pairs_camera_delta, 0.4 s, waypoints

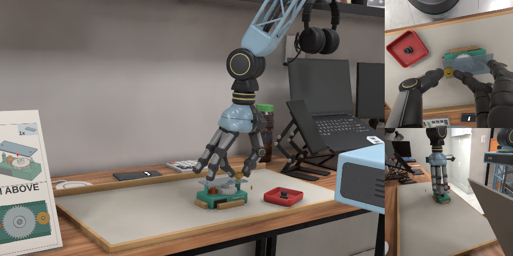R 122 109 1337, -6 98 16, -92 2 -40, 20, tips 0 -24 176, 30 95 175, 0 20 177, -30 106 172. Base. Camera 422, 5 -99 -16

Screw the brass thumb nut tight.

position x=+0 y=+0 z=+0 rotation rx=-2.4 ry=+50.0 rz=+8.3 grip=-15 thumb thumb_x=+0 thumb_y=+10 thumb_z=-3 index index_x=+0 index_y=-1 index_z=+0 middle middle_x=+0 middle_y=-12 middle_z=-4 ring ring_x=+0 ring_y=+3 ring_z=-3 | base forward=+0 left=+0 turn_left=+0.0
